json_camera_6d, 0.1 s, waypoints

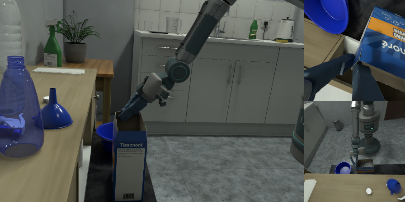R -99 54 963, -74 65 18, 15 42 -90, 2. Camera 994, 8 -96 -28
{"arm": {"position": [-0.099, 0.054, 0.963], "rotation": [0.654, 0.638, 0.406, 0.147, 0.420, -0.896], "gripper": 0.002}}

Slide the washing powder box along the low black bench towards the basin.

{"arm": {"position": [-0.108, 0.041, 0.996], "rotation": [0.654, 0.648, 0.390, 0.138, 0.405, -0.904], "gripper": 0.000}}
